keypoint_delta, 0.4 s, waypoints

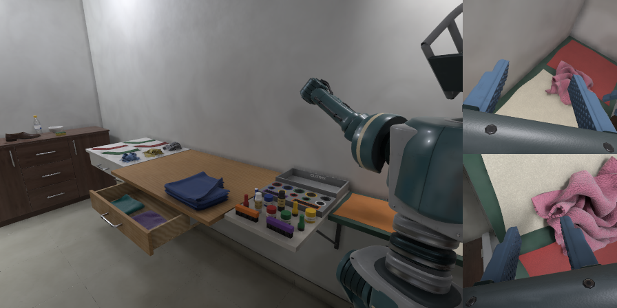R 834 481 673, 25 93 28, 62 -38 69, 44. L 762 282 937, 91 36 -19, -21 0 -98, 66. Base. Camera 1403, 0 29 96, 100 1 0

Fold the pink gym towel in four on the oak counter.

R499505500500500499500500500
